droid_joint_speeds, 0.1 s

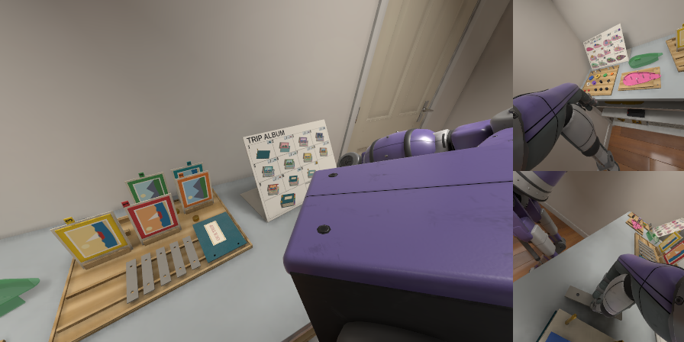R joints 97 135 -106 109 139 -64 -111, 108 -476 34, -4 3 -100, 52 86 1, 0, tips 15 37 124, 17 55 126, 6 44 63, -10 42 56. L joints 98 119 -23 125 116 -85 20, 290 380 362, 0 0 -100, -100 0 0, 96, tips 15 12 123, 21 -106 124, 4 -106 125, -13 -107 122. Torso joints 379. Base. Head -65 30. Camera 140 -82 463, 36 -79 -50, -91 -42 0

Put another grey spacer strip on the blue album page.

[-0.10, 0.15, 0.28, 0.09, 0.06, -0.18, 0.10, 1.00, 0.000, 0.000, 0.000, 0.000, 0.000, 0.000, 0.000, 0.000, 0.000, 0.000, 0.000, 0.000, 0.00, 0.00, 0.00, 0.00, 0.00, 0.00, 0.00, 0.00, 0.000, 0.000, 0.000, 0.000, 0.000, 0.000, 0.000, 0.000, 0.000, 0.000, 0.000, 0.000, 0.000, 0.000, 0.000, 0.00, 0.00, 0.00]
